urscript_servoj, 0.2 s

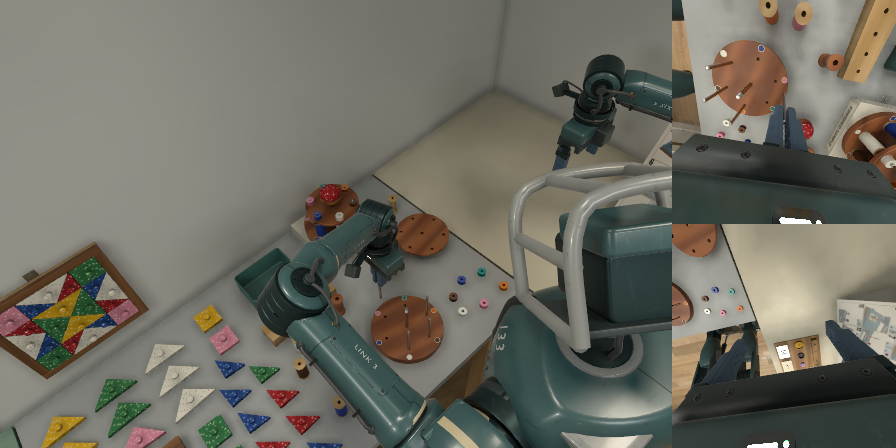R joints 31 103 -10 119 -70 103 -153, 302 -419 304, 0 0 -100, 0 -100 0, 110. L joints 113 8 -122 90 -65 64 -20, 452 9 150, 0 1 -100, 100 0 0, 5. Torso joints 378. Base. Camera -31 387 1089, 55 -33 -77, -63 -77 -12
servoj([0.5434, 1.7892, -0.1787, 2.0722, -1.2192, 1.7999, -2.6784]) # right
rq_move(0) # right
servoj([1.9742, 0.1376, -2.1360, 1.5725, -1.1295, 1.1181, -0.3559]) # left
rq_move(244) # left
set_torso([0.378])
set_base([0.000, 0.000, 0.0000])

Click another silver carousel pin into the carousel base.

servoj([0.5412, 1.7881, -0.1759, 2.0720, -1.2194, 1.8005, -2.6775]) # right
servoj([1.9453, 0.0501, -2.1362, 1.5962, -1.1566, 1.0656, -0.2437]) # left
rq_move(255) # left
set_base([0.000, 0.000, 0.0001])
